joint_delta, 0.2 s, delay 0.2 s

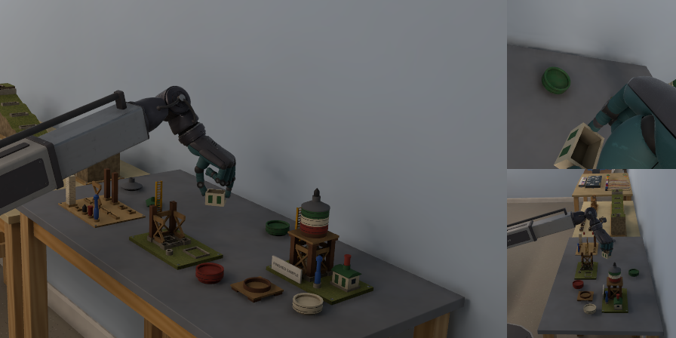R joints 0 104 206 -29 -81 52, 795 -79 115, 1 1 -100, 59 -80 -1, 20, tips 15 17 122, 15 71 123, 7 32 70, -8 29 65, -17 31 57. Torso joints 512. Base. Camera -386 -1318 678, 69 66 -28, 70 -71 5

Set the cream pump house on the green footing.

R504498480444410644485t501516497i502486497m500500501r500500499l500500501 B500500500
